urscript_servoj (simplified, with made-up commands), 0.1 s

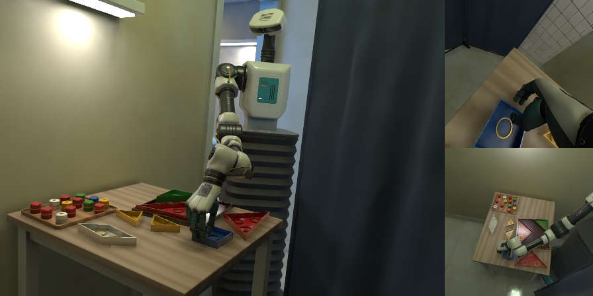R joints 39 -2 45 -22 -61 43, 621 -258 836, -9 6 -99, 81 -58 -11, 23, tips 15 27 124, 24 66 125, 6 66 125, -10 40 66, -21 39 59. Torso joints 426. Base. Camera 1516 -314 1206, -99 9 -14, 8 99 9
servoj([0.6864, -0.0335, 0.7894, -0.3877, -1.0600, 0.7508])
rq_move(193)
set_thumb([0.015, 0.027, 0.124])
set_index([0.024, 0.066, 0.125])
set_middle([0.006, 0.066, 0.125])
set_ring([-0.010, 0.040, 0.066])
set_little([-0.021, 0.039, 0.059])
set_torso([0.426])
set_base([0.000, 0.000, 0.0000])

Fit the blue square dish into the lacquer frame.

servoj([0.6888, -0.0309, 0.7490, -0.3938, -1.0239, 0.7661])
rq_move(210)
set_thumb([0.015, 0.031, 0.124])
set_index([0.024, 0.061, 0.125])
set_middle([0.006, 0.062, 0.125])
set_base([0.000, 0.000, -0.0001])
